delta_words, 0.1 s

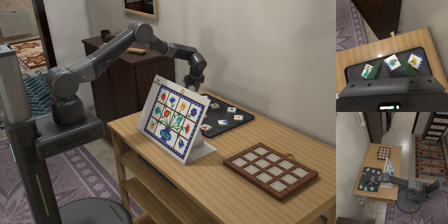R 92 774 1807, -17 90 41, 92 -1 40, 59. Base. Camera 854, -3 45 89, 100 6 0

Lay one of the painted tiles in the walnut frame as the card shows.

R left 2 down 2 away 3 ccw 12 B500500500
